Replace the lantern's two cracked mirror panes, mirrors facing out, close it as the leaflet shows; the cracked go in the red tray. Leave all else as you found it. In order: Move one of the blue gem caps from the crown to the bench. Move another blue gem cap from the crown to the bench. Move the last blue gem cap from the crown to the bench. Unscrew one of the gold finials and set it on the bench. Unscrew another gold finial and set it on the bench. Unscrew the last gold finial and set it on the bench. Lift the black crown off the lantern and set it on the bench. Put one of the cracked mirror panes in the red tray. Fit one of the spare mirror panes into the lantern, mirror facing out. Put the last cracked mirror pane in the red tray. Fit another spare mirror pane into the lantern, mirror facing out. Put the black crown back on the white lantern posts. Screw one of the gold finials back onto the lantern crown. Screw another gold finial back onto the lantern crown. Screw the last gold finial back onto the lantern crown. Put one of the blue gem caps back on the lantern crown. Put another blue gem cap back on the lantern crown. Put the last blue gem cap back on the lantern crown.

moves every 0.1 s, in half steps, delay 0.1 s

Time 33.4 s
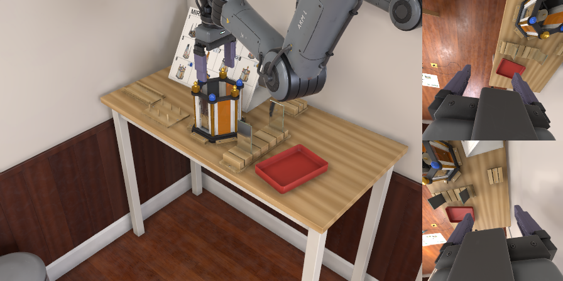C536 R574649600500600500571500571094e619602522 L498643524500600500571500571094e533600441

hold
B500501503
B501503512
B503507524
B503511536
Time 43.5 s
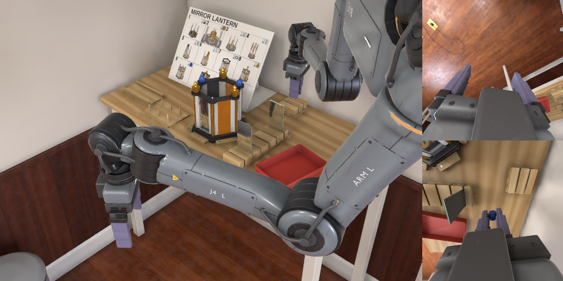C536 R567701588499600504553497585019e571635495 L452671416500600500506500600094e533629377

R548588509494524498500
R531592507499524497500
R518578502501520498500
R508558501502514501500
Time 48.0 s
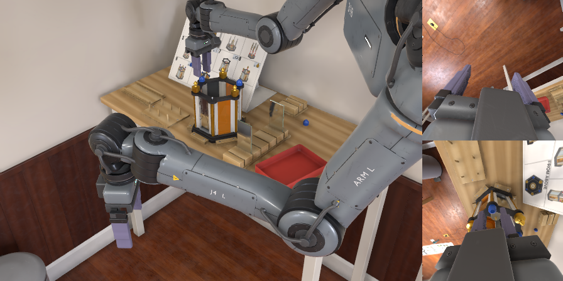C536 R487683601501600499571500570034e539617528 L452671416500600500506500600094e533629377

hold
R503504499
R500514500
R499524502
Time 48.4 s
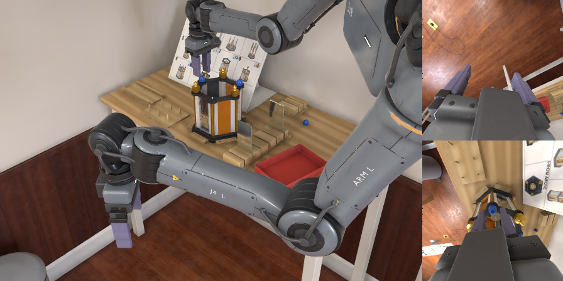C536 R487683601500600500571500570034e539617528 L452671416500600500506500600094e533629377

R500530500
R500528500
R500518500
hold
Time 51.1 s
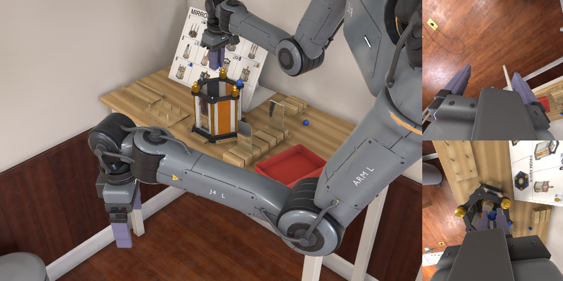C536 R502677598493599513571496570019e553629514 L452671416500600500506500600094e533629377

R602518477508500503500
R601520473498500499500
R599520472491502495500
R599522472488502493500
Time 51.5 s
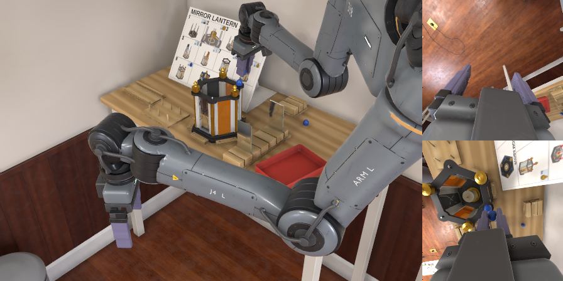C536 R524680593490598519571494570019e563634499 L452671416500600500506500600094e533629377

R599526472486500493500
R596538471484500490500
R590548473484500490500
R583560475486500493500
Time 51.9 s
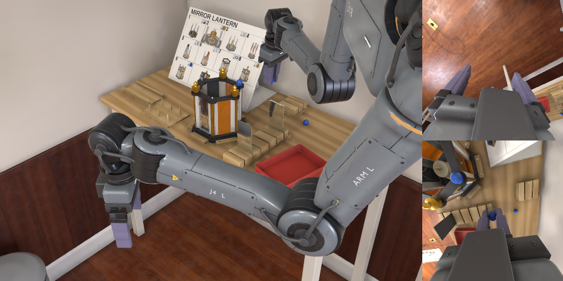C536 R546687587495600509571497570019e567635493 L452671416500600500506500600094e533629377

R574570478489500494500
R560580481493500495500
R547588487
R532594493e501500509
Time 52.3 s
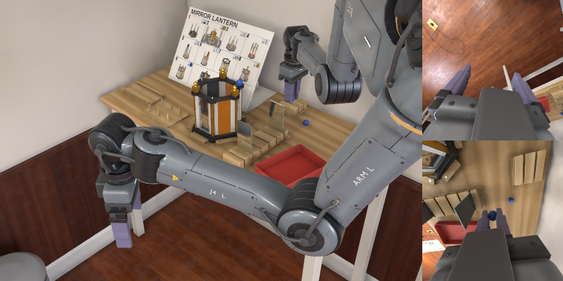C536 R563702582500600500571500570019e571635492 L452671416500600500506500600094e533629377

R521594495
R510578497
R506556500
R502528501
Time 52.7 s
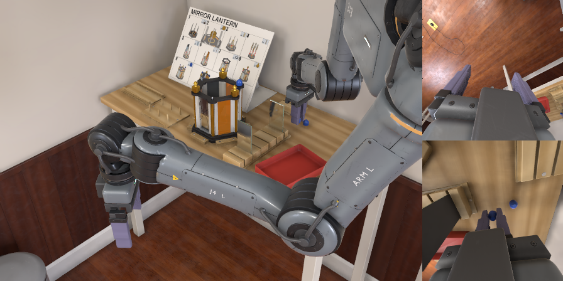C536 R568722580500600500571500570019e571635496 L452671416500600500506500600094e533629377

hold
R498500499
hold
R500502500
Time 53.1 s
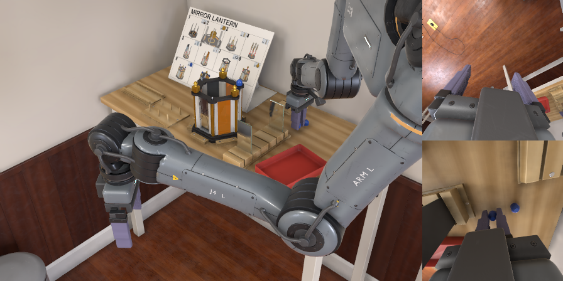C536 R568726580500600500571500570019e571635497 L452671416500600500506500600094e533629377

R500514500
R500526500500500500515
R499518502
R500506500
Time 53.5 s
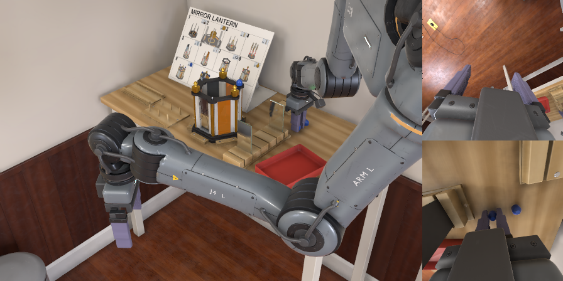C536 R568729580500600500571500570019e571635499 L452671416500600500506500600094e533629377

hold
hold
hold
R500496500
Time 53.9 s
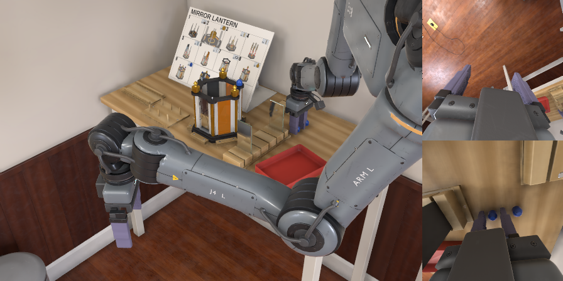C536 R568730580500600500571500570034e571635499 L452671416500600500506500600094e533629377

R500476500
R498454499
R491428501
R481410506
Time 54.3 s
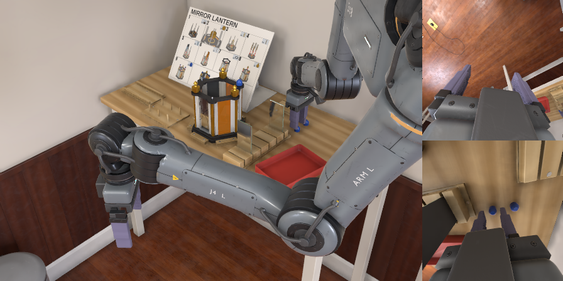C536 R568722580500600500571500570034e571635496 L452671416500600500506500600094e533629377

R464408512506500502500
R447416517513500505500
R431428522517500506500
R419438524517500506500
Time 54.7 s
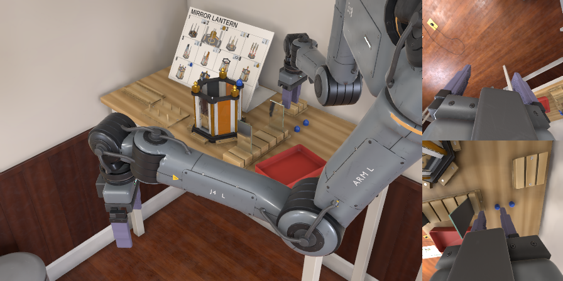C536 R559703583498600507571496570034e570636491 L452671416500600500506500600094e533629377

R413442528519500507500
R411446528519500507500
R412448526508500503500
R413448524496500501500
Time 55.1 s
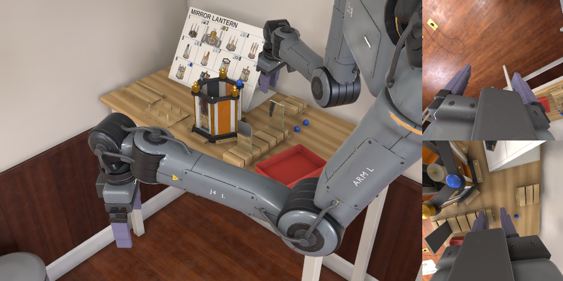C536 R539690589494598520572491569034e568636490 L452671416500600500506500600094e533629377

R414448520481500495500
R421458514471500492500
R443482511476500491500
R466510505485500495500
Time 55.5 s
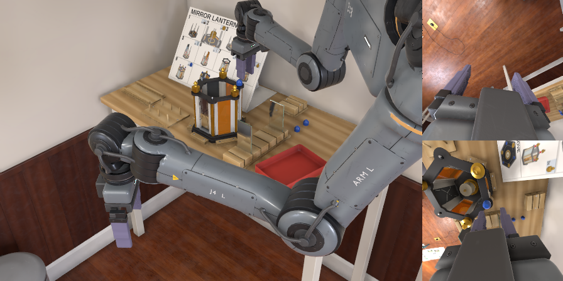C536 R521680593498600505571497570034e563633506 L452671416500600500506500600094e533629377

R485516499492500497500
hold
hold
hold
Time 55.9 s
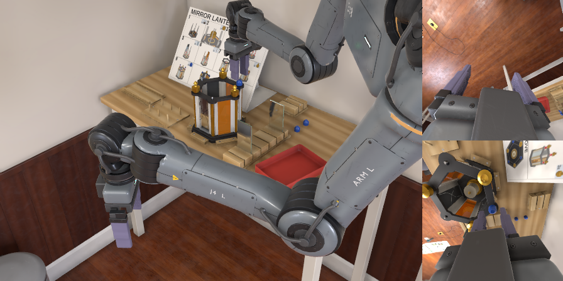C536 R519683593501600500571499570034e559631512 L452671416500600500506500600094e533629377

R501514498
R500528500
R501532498
R500528500
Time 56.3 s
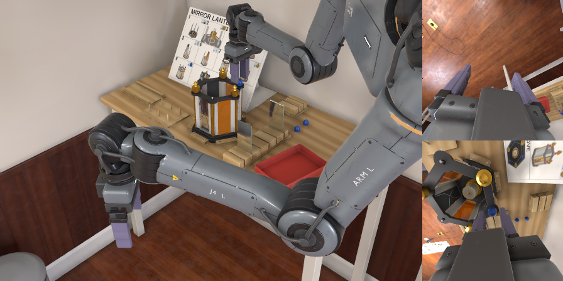C536 R519687593500600500571499570034e559631512 L452671416500600500506500600094e533629377

R500516500
R500504500
R500500500
R500500500500500500466
hold
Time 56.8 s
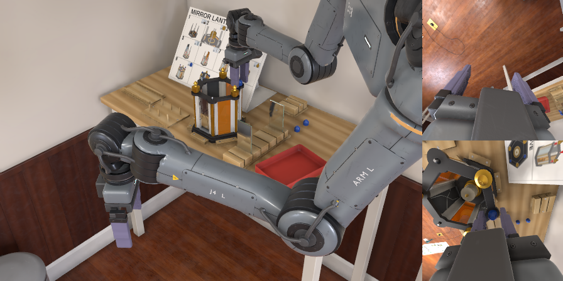C536 R519689593500600500571499570034e558631512 L452671416500600500506500600094e533629377

R500500500
hold
hold
hold
R500486500
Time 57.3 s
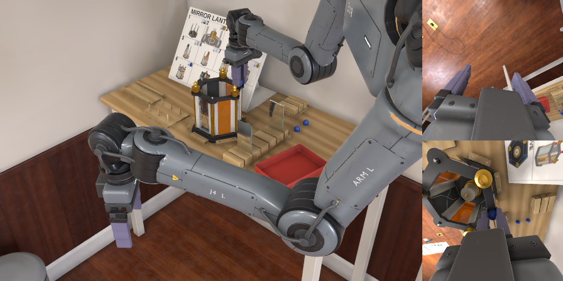C536 R519689593500600500571499570019e558631512 L452671416500600500506500600094e533629377

R500460500
R500456500
R500478500
hold
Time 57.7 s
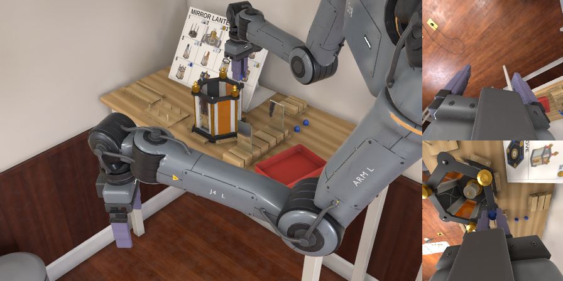C536 R519683593500600501571499570019e559631512 L452671416500600500506500600094e533629377

hold
hold
R518500498
R541506493
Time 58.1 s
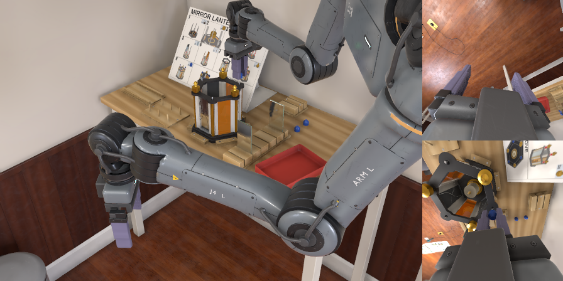C536 R519683593500600500571499570019e559631512 L452671416500600500506500600094e533629377

R568524488
R586540486
R595548485
R596550486500500500500
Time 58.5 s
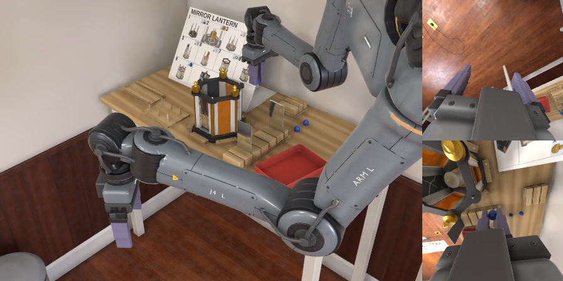C536 R535689590500600500571500570019e564633506 L452671416500600500506500600094e533629377

R596548486
R596548486
R595548485
R595548485
